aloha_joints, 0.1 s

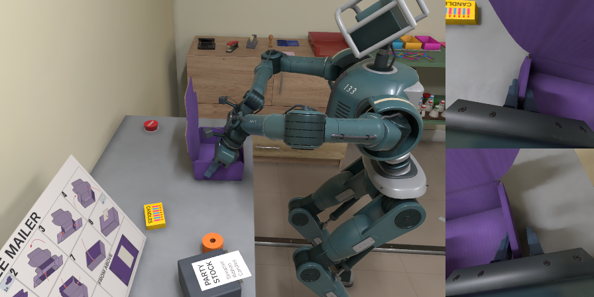R joints 86 27 -97 107 -130 83 -96, 520 -79 21, 56 -8 -83, -2 -100 8, 27. L joints 111 34 -124 107 66 -59 -95, 540 160 35, 52 5 -85, 6 -100 -2, 9. Torso joints 276. Base. Camera 435 1118 739, 5 -84 -54, -100 -7 1
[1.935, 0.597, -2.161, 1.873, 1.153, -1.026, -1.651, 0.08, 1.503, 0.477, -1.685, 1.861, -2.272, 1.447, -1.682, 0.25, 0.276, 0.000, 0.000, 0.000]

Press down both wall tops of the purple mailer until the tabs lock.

[1.934, 0.618, -2.162, 1.891, 1.125, -1.003, -1.653, 0.00, 1.482, 0.474, -1.719, 1.849, -2.320, 1.448, -1.661, 0.23, 0.276, 0.000, 0.000, 0.000]
